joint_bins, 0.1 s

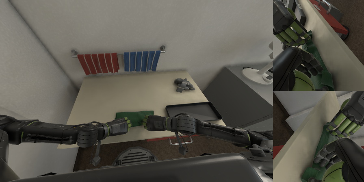R joints 16 62 -58 144 31 -48 -23, 281 -113 812, 47 0 -88, 1 100 1, 31, tips 15 24 124, 21 70 125, 4 70 125, -12 70 122, -28 73 109. L joints 61 50 -107 142 11 -50 13, 284 58 812, 48 -1 -88, 1 100 0, 32, tips 15 -24 124, 21 -70 125, 4 -70 125, -13 -71 121, -27 -72 110. Torso joints 393. Base. Head -6 50. Camera 97 -8 1357, 63 -6 -77, -10 -100 0

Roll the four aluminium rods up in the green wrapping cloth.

132 129 128 127 138 127 127 83 128 128 128 128 128 128 128 128 128 128 128 128 128 128 128 133 128 128 128 139 130 127 84 128 128 128 128 128 128 128 128 128 128 128 128 128 128 128 128 128 128 128 128 128
